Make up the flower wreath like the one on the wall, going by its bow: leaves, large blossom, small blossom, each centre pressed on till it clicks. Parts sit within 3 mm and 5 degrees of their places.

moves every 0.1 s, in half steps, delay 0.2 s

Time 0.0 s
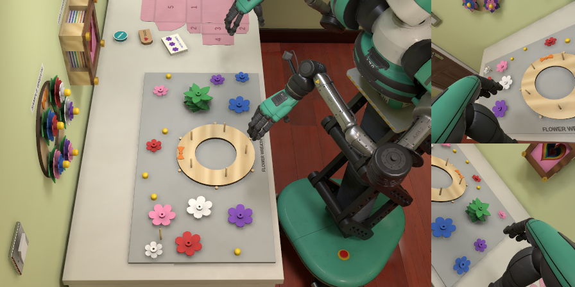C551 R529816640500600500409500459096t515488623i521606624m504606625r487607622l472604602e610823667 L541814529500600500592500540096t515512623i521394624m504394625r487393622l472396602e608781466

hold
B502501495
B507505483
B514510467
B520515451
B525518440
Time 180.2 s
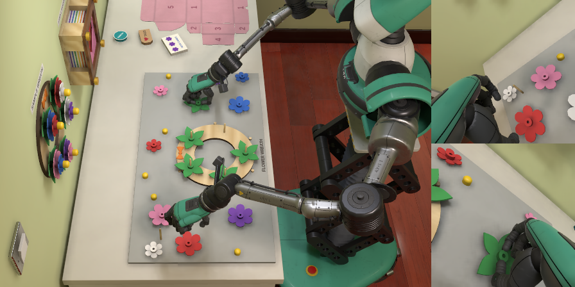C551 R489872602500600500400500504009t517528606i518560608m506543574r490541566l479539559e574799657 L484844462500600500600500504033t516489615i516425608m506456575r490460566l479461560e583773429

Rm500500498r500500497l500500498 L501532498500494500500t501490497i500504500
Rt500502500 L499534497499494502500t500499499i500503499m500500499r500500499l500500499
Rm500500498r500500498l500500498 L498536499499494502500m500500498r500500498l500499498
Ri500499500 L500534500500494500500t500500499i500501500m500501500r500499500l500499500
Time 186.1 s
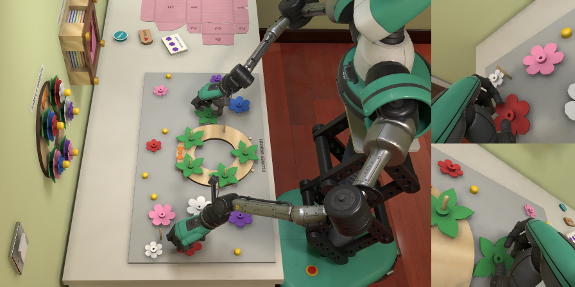C551 R498867587500600500405500532015t517526607i517568607m506543574r490540566l478539560e570805649 L483865461500600500599500516016t517474606i517431608m506456574r490460567l478461559e578780433

R501512503t500502500i501494500 L500508500
R500504500i501494500 L500510500
R500502500t500499500i500495500
Rt500499499i500499499 L500500500
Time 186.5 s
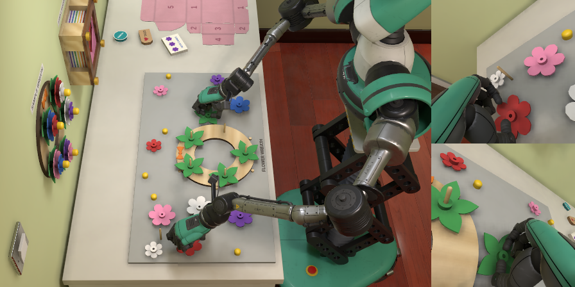C551 R498871588500600501405500531007t517530607i518561608m506543574r490540566l478539560e570806649 L483865461500600500599500516016t517474606i517431608m506456574r490460567l478461559e578780433

Rt500500499m500500498r500500499l501500499
Rr500500498l501500498
Rt500502500i500498499m500500497r500500497
Rt500501500l500500498
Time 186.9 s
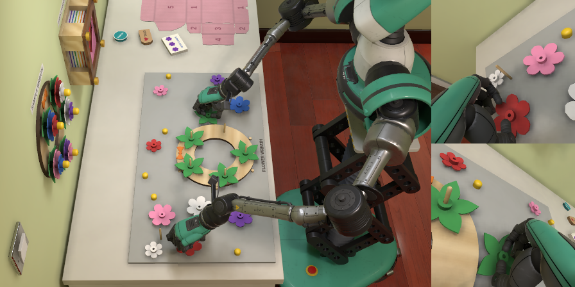C551 R498872588500600500405500531007t517530606i518560608m506543573r490540565l479539559e570806649 L483865461500600500599500516016t517474606i517431608m506456574r490460567l478461559e578780433

hold
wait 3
R500498500
R500490500
R500478500
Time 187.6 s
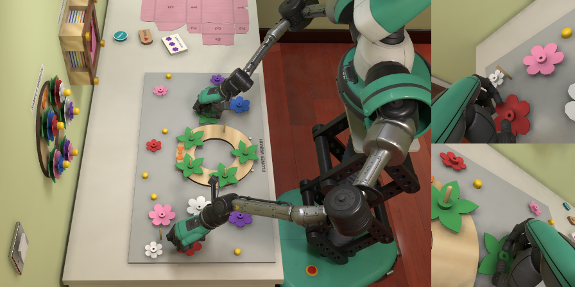C551 R498872588500600501405500531006t517531606i518560608m506543571r490540563l479539557e570806649 L483865461500600500599500516016t517474606i517431608m506456574r490460567l478461559e578780433

R500460500
R503444499
R509432489500490500500
R519426474500480500500e494470515
